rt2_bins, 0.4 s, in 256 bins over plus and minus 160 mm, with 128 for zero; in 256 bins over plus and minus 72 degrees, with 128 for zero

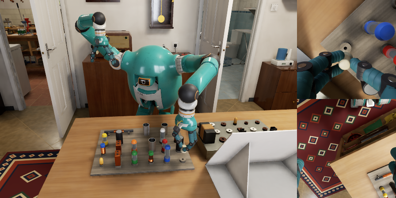R 301 -218 314, 0 0 -100, 0 100 0, 126, tips 0 -75 146, 12 74 147, -12 74 147. L 645 350 89, 0 0 -100, -34 -94 0, 6, tips 0 12 145, 12 -11 146, -12 -11 147. Base. Camera 1334 443 610, -86 -31 -41, -34 94 0

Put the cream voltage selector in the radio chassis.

0 128 128 128 128 128 128 0 128 128 128 128 128 128 128 128 128 96 145 184 128 128 128 255 128 128 128 128 128 128 128 128 127 128 128 128
